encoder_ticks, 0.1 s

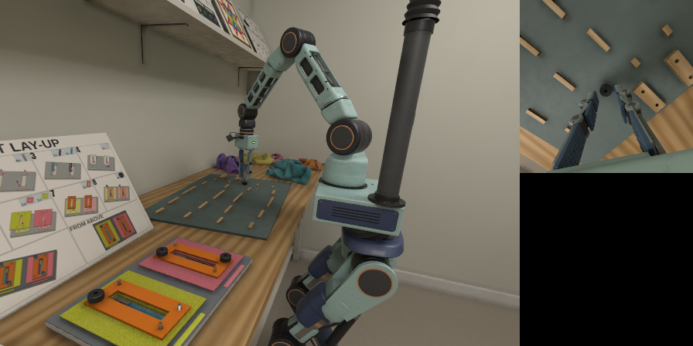R joints 24 33 -7 104 5 43 -96, 454 -238 61, 0 0 -100, 88 -47 0, 33. Torso joints 335. Base. Camera 47 845 359, 29 -93 -24, -95 -31 6
2319,2422,1969,3237,2109,2536,959,33,335,0,0,2048

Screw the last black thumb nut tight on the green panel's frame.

2320,2430,1970,3240,2110,2525,959,33,335,0,0,2048
